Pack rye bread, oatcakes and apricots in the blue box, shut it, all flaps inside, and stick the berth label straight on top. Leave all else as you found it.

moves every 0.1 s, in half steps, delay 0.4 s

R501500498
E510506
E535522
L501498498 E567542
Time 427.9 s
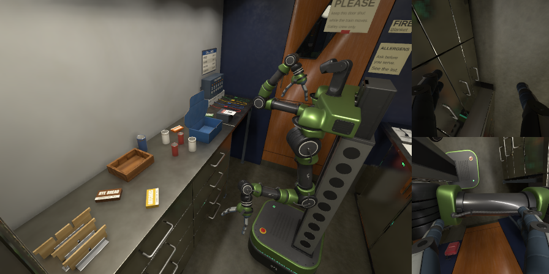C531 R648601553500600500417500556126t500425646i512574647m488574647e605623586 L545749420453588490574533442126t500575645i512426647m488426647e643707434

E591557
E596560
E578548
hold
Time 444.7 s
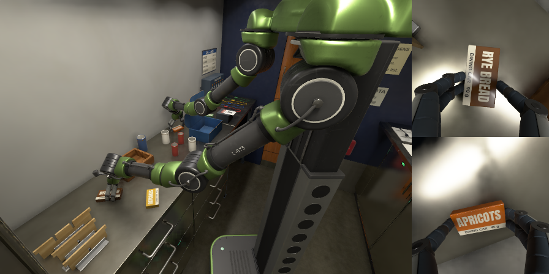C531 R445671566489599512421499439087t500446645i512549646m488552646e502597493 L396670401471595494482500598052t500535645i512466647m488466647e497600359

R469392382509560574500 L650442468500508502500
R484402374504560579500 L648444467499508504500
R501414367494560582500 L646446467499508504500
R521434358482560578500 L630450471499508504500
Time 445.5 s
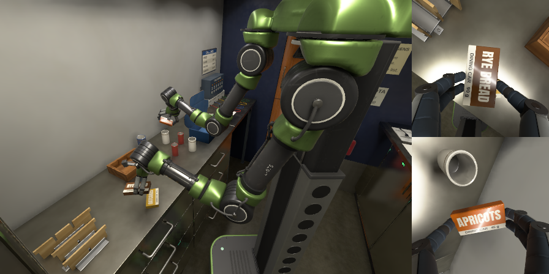C531 R434641534447575540417444495085t500447645i512548647m488551646e519616469 L437650392471596497491501600052t500535645i512467647m488466647e532621348

R566516354431556526500
R566520356425554515500
R566520354422552507500
R564520354420550496500
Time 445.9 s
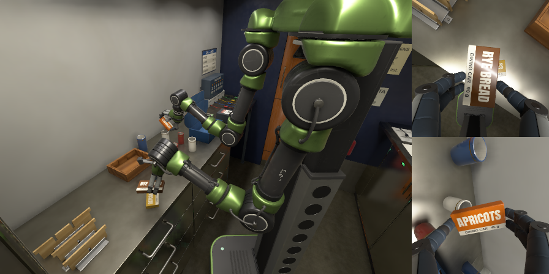C531 R441635510437562547447422533085t500447645i512548647m488551646e538623457 L450644389469595499495500600052t500535645i512467647m488466647e544623344

R562518353419548488500
R559518359422546480500
R554516368425542475500
R547512388435534472500
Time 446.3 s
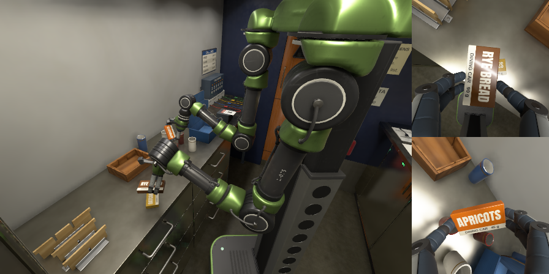C531 R452638486443572539473439575085t500447645i512548647m488551646e552624450 L451644389469595499495500600052t500535645i512467647m488466647e544623344

R537508412449526476500
R525506441466516483500
R515504470481510491500
hold
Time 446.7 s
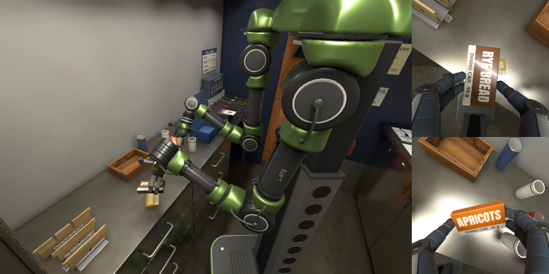C531 R462641462458589517494479598085t500447645i512548647m488551646e559624448 L451644389469595499495500600052t500535645i512467647m488466647e544623344

hold
hold
R502498498
hold
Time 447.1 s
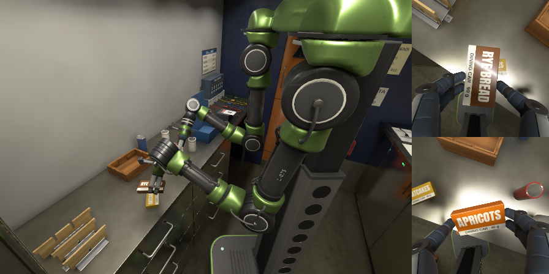C531 R467643450470595499505502600085t500447645i512548647m488551646e562623447 L451644389469595499495500600052t500535645i512467647m488466647e544623344

B499498499
B497492495
B494483489
B491474482
B487465477
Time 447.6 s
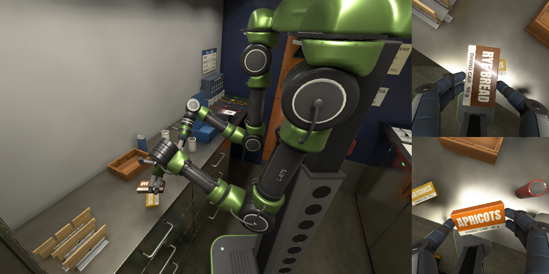C531 R467643450470595499506503600085t500447645i512548647m488551646e562623447 L451644389469595499495500600052t500535645i512467647m488466647e544623344

B484457471
B481450467
B479445462
B476440459
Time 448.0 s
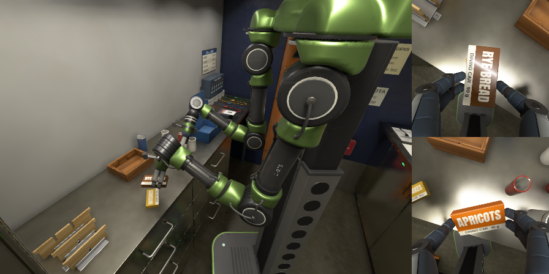C531 R471643460470596500509503600085t500447645i512548647m488551646e565623453 L453644400469595500499499600052t500535645i512467647m488466647e545623351

B475436457
B474433455
B473432454
B472431453
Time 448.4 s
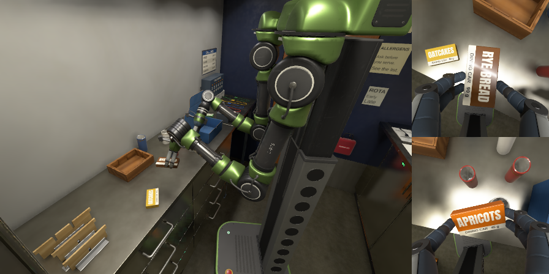C531 R486643492470595503519503598085t500447645i512548647m488551646e577623474 L462644434469595503509500600052t500535645i512467647m488466647e548623373

B473432454
B474435455
B476439458
B478443461
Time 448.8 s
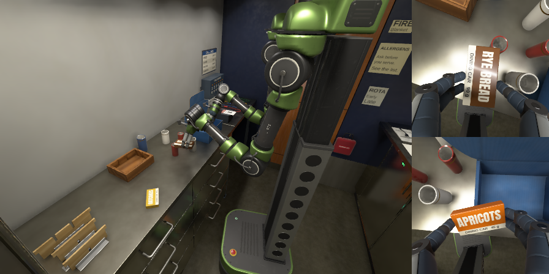C531 R509643530471596506532503595085t500447645i512548647m488551646e598623500 L478644476470595507522500598052t500535645i512467647m488466647e555623404

B480448465
B482454469
B486462474
B489470480
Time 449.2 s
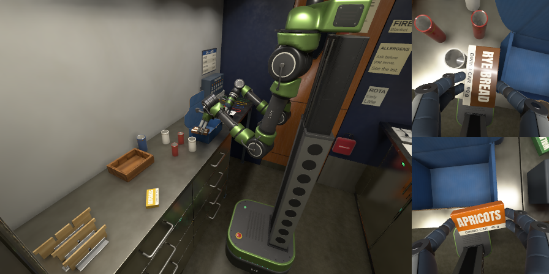C531 R537643564472595510543504590085t500447645i512548647m488551646e621623523 L499644514471595510534500594052t500535645i512467647m488466647e566623434

L498498494 B493479486
B496488492
hold
hold
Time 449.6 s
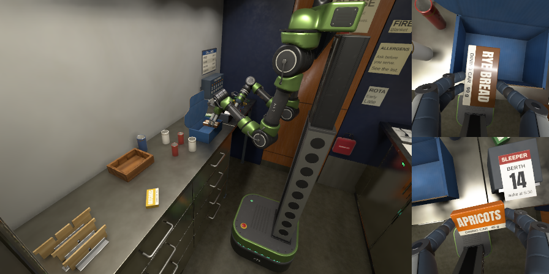C531 R558643585473595512551504586085t500447645i512548647m488551646e639623538 L516644538472595512542500591052t500535645i512467647m488466647e577623454

hold
hold
hold
R480498492499496496500 L490492512
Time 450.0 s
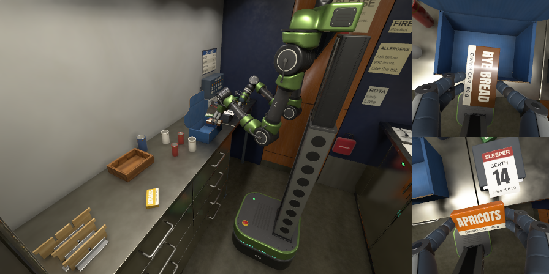C531 R563643589473595513552504585085t500447645i512548647m488551646e645623542 L519644544472595513543500590052t500535645i512467647m488466647e580623460

R450500484497492492500 L470488524
R411500471495488487500 L446490539
R387502464496486484500 L430496549
R391498463496486484500 L434504545
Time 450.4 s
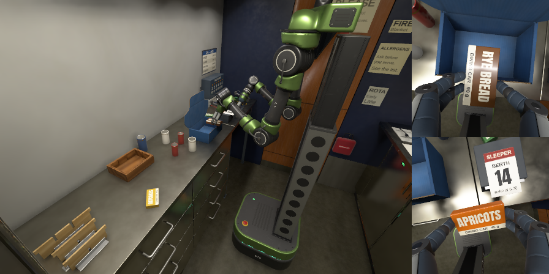C531 R562643589473595513552503585085t500447645i512548647m488551646e645623542 L519644543472595513543500590052t500535645i512467647m488466647e580623460

R414498467498490488500 L447506536
R452496479497494492500 L471504521
R481496488
L500496500
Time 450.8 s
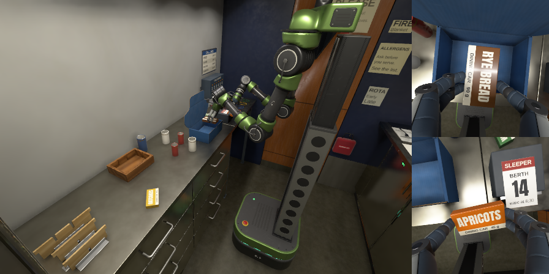C531 R548643585480598509547501588085t500447645i512548647m488551646e636624550 L511643550472595513543500590052t500535645i512467647m488466647e574621466

hold
hold
hold
hold
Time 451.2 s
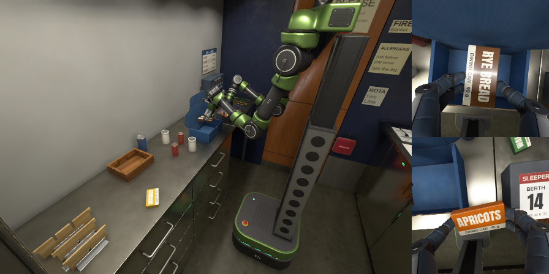C531 R539643581484598507544500590085t500447645i512548647m488551646e626623555 L505644554472595513543500590052t500535645i512467647m488466647e569620471

hold
R502500499 L502498499
hold
hold
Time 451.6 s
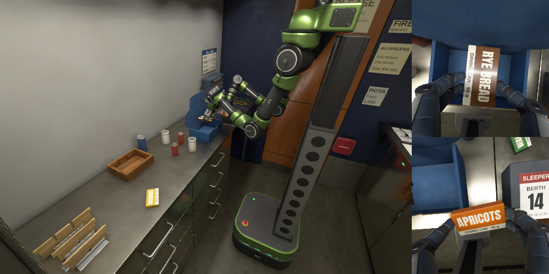C531 R539643581484598507544500590085t500447645i512548647m488551646e626623555 L505644554472595513543500590052t500535645i512467647m488466647e569619471

hold
L501518497
L501542497
L503576497
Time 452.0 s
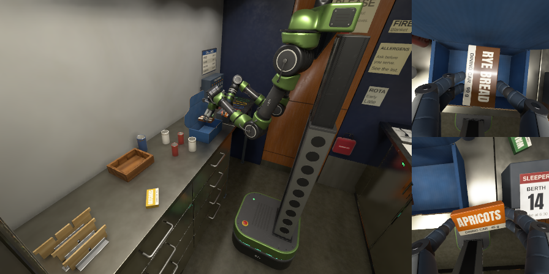C531 R539643581484598507544500590085t500447645i512548647m488551646e626623555 L505644554472595513543500590052t500535645i512467647m488466647e569619471

L506596498
L508600497
L506592498
L504574499
L503558497t500493500i500506499m500506499
